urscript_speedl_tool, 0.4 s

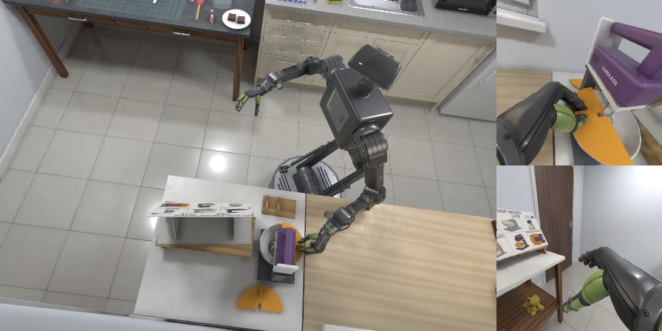R 102 1325 998, -25 67 -70, -89 -44 -11, 92, tips 15 -7 124, 21 100 126, 4 100 125, -12 101 122, -28 100 104. L 336 1366 319, -77 64 3, 5 1 100, 3, tips 16 -37 124, 24 -54 126, 6 -55 125, -10 -42 56, -22 -42 51. Base. Camera 2295, 7 89 46, 100 -8 0

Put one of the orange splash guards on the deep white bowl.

speedl(in_tool([0.000, -0.001, -0.001, 0.00, 0.00, 0.00]), a=5) # right
rq_move(11) # right
set_thumb([0.000, 0.000, 0.000]) # right
set_index([0.000, 0.000, 0.000]) # right
set_middle([0.000, 0.000, 0.000]) # right
set_ring([0.000, 0.000, 0.000]) # right
set_little([0.000, 0.000, 0.000]) # right
speedl(in_tool([-0.009, 0.000, 0.008, -0.01, 0.02, -0.01]), a=5) # left
rq_move(255) # left
set_thumb([0.000, 0.000, 0.000]) # left
set_index([0.000, 0.000, 0.000]) # left
set_middle([0.000, 0.000, 0.000]) # left
set_ring([0.000, 0.000, 0.000]) # left
set_little([0.000, 0.000, 0.000]) # left
set_base([0.000, 0.000, 0.000])
